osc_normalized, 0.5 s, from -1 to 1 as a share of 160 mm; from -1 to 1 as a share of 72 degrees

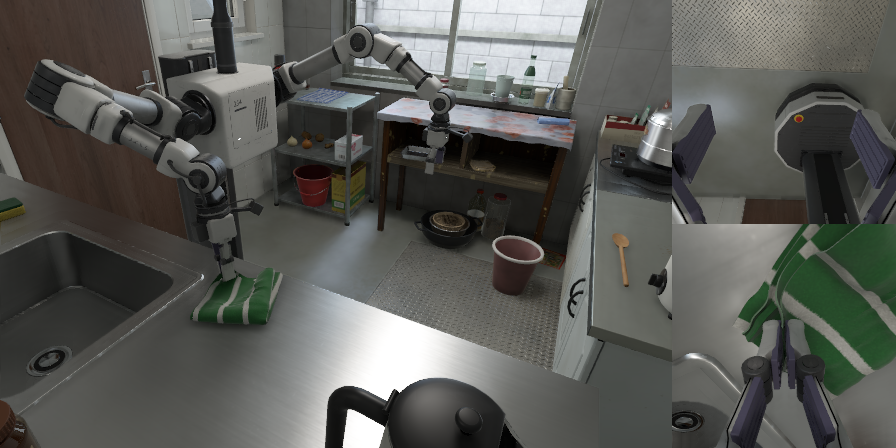R 467 -523 40, 16 -7 -99, 92 -35 17, 2. L 680 247 46, 0 0 -100, 0 -100 0, 96. Camera 1020 -1051 582, -41 76 -50, 88 48 1

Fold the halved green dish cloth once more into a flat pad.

[0.009, -0.008, -0.005, 0.000, 0.000, 0.000, 1.00, -0.001, 0.002, 0.000, 0.000, 0.000, 0.000, -1.00]
